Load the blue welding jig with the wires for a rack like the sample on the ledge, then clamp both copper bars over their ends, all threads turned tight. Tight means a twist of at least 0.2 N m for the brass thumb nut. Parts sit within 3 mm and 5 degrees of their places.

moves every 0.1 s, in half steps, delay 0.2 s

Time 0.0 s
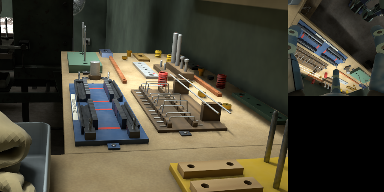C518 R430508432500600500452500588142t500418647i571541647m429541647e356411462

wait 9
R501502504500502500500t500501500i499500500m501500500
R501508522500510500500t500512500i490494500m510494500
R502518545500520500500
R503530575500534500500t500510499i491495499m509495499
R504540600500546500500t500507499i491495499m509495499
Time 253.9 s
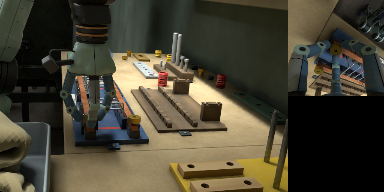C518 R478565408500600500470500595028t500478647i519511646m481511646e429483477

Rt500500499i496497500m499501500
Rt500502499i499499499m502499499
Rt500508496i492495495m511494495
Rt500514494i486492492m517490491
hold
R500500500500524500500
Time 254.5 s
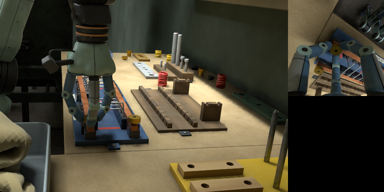C518 R478565408500600500470500595020t500483646i515509646m483509646e429483477

R500500500500566500500
R500500502500596500500
R500500502500606500500i485491492m516491492
R500500500500608500500t500514493i483490490m518490490
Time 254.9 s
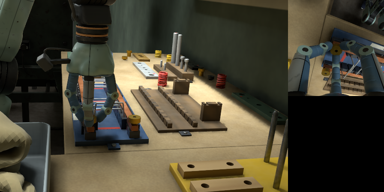C518 R478565408500600500512500599019t500483646i515509646m484509646e429483477

R500500500500606500500t500516492i480489488m519488489
R500500500500608500500i479489487m520488488
R500500500500608500500
R500500500500608500500t500517492
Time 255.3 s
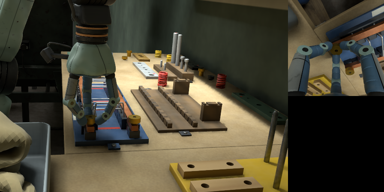C518 R478565408500600500581500559019t500483646i515508646m484509646e429483477

R500500500500608500500
R500500500500608500500
R500500500500608500500
R500500500500608500500
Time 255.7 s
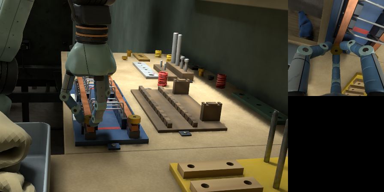C518 R478565408500600500600500492019t500483646i515508646m485509646e429483477

R500500498500608500500
R500500498500608500500
R500500498500610500500m519488489
R500500498500610500500
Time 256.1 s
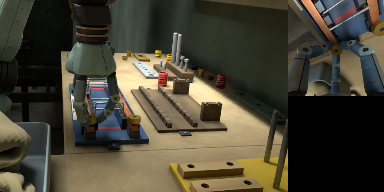C518 R478565409500600500554500416019t500483646i515508646m485509646e429483477

R500500498498608500500
R500500498498608500500
R500500498500608500500
R500500498500610500500
